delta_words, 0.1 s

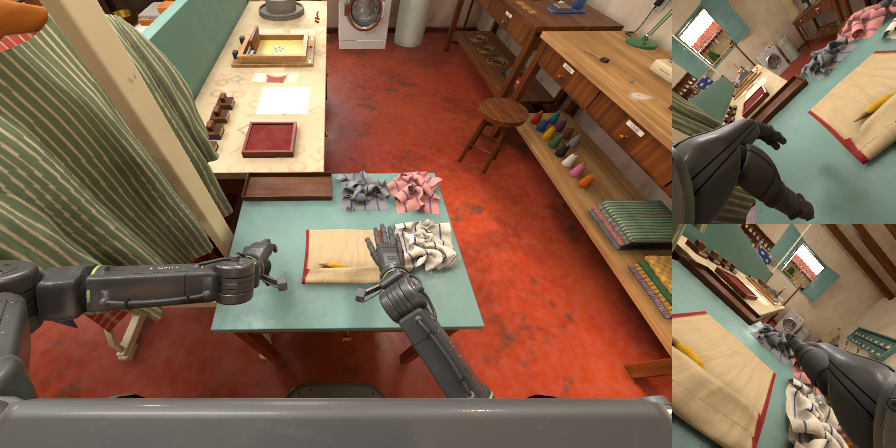R 115 623 327, 0 94 35, 0 -35 94, 24, tips 46 87 63, 22 119 84, 4 129 86, -15 122 82, -33 100 76. L -167 606 303, 0 100 9, 0 9 -100, 75, tips 13 5 105, 20 -83 105, 6 -83 105, -8 -34 56, -18 -32 50. Base. Head 0 54. Camera 1500, 0 81 58, 100 0 0

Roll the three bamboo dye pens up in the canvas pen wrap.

R left 35 down 12 near 19 tipaway 3 close 2t500501499i500499500m500499500r500499501l499503496 L left 1t500500500i500500500m500500500r500500500l500500500 B500500500 E501500
